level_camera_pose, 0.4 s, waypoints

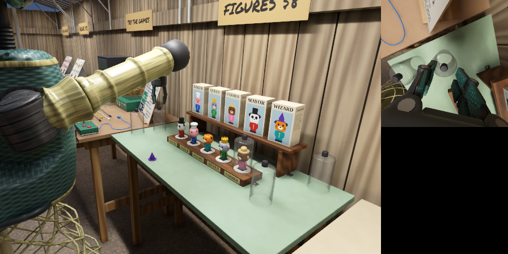R -174 318 1423, 0 100 -1, 100 0 -6, 45. Base. Camera 505, 1 32 95, 100 -2 0
R457580606500600499600500494045 B500500500

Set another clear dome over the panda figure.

R456580606500600499600500494045
